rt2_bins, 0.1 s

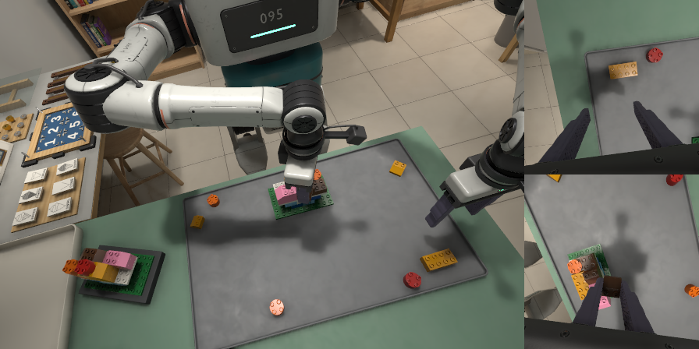R 436 -19 918, 0 0 -100, 90 -44 0, 30. L 559 263 882, 0 0 -100, 4 -100 0, 79. Base. Camera 718 -96 1470, -54 -1 -84, 21 97 -15

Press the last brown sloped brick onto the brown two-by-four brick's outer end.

0 121 138 126 129 128 153 255 128 128 128 128 128 128 97 128 128 128
